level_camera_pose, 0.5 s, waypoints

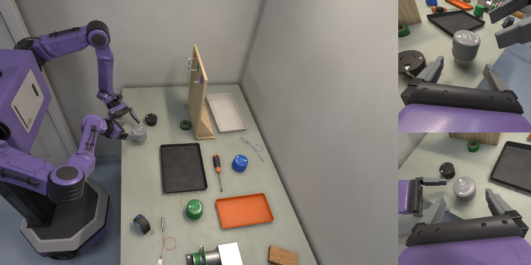R -233 938 790, 54 67 51, 69 0 -72, 94. L -248 1007 879, 67 39 -63, -69 0 -73, 94. Base. Camera 1864, 8 75 65, 99 -11 0
R442734448554567551569500428094 L438752470567539437431500427094 B500500500

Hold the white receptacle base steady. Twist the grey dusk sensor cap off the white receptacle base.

R446740451 L441756467567539437431500427094
